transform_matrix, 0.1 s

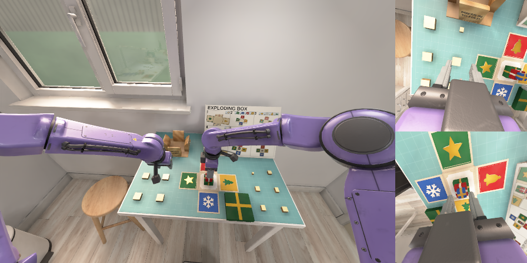R 492 -25 91, 0 1 -100, 100 -2 0, 36. L 496 186 111, 34 0 -94, 1 -100 0, 44. Base. Camera 135 7 626, 77 6 -64, 7 -100 0
right matrix: 0.019 1.000 -0.002 0.492 1.000 -0.019 0.006 -0.025 0.006 -0.002 -1.000 0.091; gripper: 0.036
left matrix: 0.940 0.012 0.342 0.496 0.011 -1.000 0.005 0.186 0.342 -0.001 -0.940 0.111; gripper: 0.044
base: 0.000 0.000 0.000

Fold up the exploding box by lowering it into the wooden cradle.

right matrix: 0.393 0.918 -0.056 0.468 0.919 -0.391 0.047 -0.068 0.022 -0.070 -0.997 0.096
left matrix: 0.939 0.011 0.343 0.497 0.010 -1.000 0.005 0.145 0.343 -0.002 -0.939 0.129
